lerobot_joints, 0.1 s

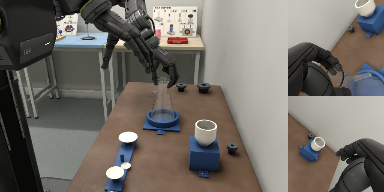R joints 132 64 -120 126 76 -68 64, 480 -234 272, 0 0 -100, 100 0 0, 81, tips 13 -10 103, 18 89 104, 3 90 105, -11 90 102, -24 88 86. L joints 102 23 -111 103 60 -60 78, 540 3 146, -1 1 -100, -97 26 1, 33, tips 14 -15 105, 20 -60 106, 5 -61 105, -9 -36 47, -18 -35 42. Torso joints 681. Camera 602 -724 425, -16 90 -41, 99 17 -1
{"right_j1.pos": 132.0, "right_j2.pos": 63.6, "right_j3.pos": -119.9, "right_j4.pos": 125.8, "right_j5.pos": 76.3, "right_j6.pos": -68.3, "right_j7.pos": 64.3, "right_grip.pos": 100, "right_thumb_x.pos": 12.5, "right_thumb_y.pos": -10.4, "right_thumb_z.pos": 103.3, "right_index_x.pos": 17.8, "right_index_y.pos": 89.0, "right_index_z.pos": 104.3, "right_middle_x.pos": 3.3, "right_middle_y.pos": 89.6, "right_middle_z.pos": 105.3, "right_ring_x.pos": -10.6, "right_ring_y.pos": 89.9, "right_ring_z.pos": 102.2, "right_little_x.pos": -23.7, "right_little_y.pos": 87.8, "right_little_z.pos": 85.8, "left_j1.pos": 102.2, "left_j2.pos": 22.7, "left_j3.pos": -111.1, "left_j4.pos": 103.3, "left_j5.pos": 59.5, "left_j6.pos": -59.5, "left_j7.pos": 78.4, "left_grip.pos": 41, "left_thumb_x.pos": 14.1, "left_thumb_y.pos": -14.9, "left_thumb_z.pos": 104.5, "left_index_x.pos": 20.0, "left_index_y.pos": -60.0, "left_index_z.pos": 105.7, "left_middle_x.pos": 5.1, "left_middle_y.pos": -61.2, "left_middle_z.pos": 105.3, "left_ring_x.pos": -8.8, "left_ring_y.pos": -35.9, "left_ring_z.pos": 46.6, "left_little_x.pos": -18.5, "left_little_y.pos": -35.3, "left_little_z.pos": 42.3, "t1.pos": 680.7}

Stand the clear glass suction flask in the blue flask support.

{"right_j1.pos": 132.0, "right_j2.pos": 63.6, "right_j3.pos": -119.9, "right_j4.pos": 125.8, "right_j5.pos": 76.3, "right_j6.pos": -68.3, "right_j7.pos": 64.3, "right_grip.pos": 100, "right_thumb_x.pos": 12.5, "right_thumb_y.pos": -10.3, "right_thumb_z.pos": 103.3, "right_index_x.pos": 17.8, "right_index_y.pos": 89.0, "right_index_z.pos": 104.3, "right_middle_x.pos": 3.3, "right_middle_y.pos": 89.6, "right_middle_z.pos": 105.3, "right_ring_x.pos": -10.6, "right_ring_y.pos": 89.9, "right_ring_z.pos": 102.2, "right_little_x.pos": -23.7, "right_little_y.pos": 87.8, "right_little_z.pos": 85.8, "left_j1.pos": 102.1, "left_j2.pos": 22.7, "left_j3.pos": -111.1, "left_j4.pos": 103.2, "left_j5.pos": 59.6, "left_j6.pos": -59.5, "left_j7.pos": 78.3, "left_grip.pos": 45, "left_thumb_x.pos": 14.3, "left_thumb_y.pos": -13.2, "left_thumb_z.pos": 104.6, "left_index_x.pos": 20.0, "left_index_y.pos": -62.0, "left_index_z.pos": 105.7, "left_middle_x.pos": 5.1, "left_middle_y.pos": -63.0, "left_middle_z.pos": 105.3, "left_ring_x.pos": -9.0, "left_ring_y.pos": -36.1, "left_ring_z.pos": 46.3, "left_little_x.pos": -17.9, "left_little_y.pos": -34.5, "left_little_z.pos": 43.0, "t1.pos": 680.7}
